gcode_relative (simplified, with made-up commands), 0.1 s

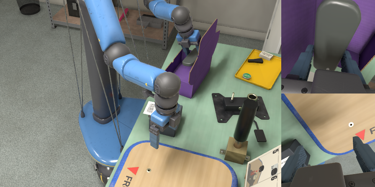R 565 -386 192, 0 0 -100, 0 -100 0, 94. L 365 135 143, 24 29 -93, -94 -17 -30, 56. Base. Camera 957 -997 1049, -46 57 -68, 78 63 0

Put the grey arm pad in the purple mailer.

T2 G91 G1 X2.9 Y-2.9 Z-21.2 A1.2 B3.4 C0.2 S50.0
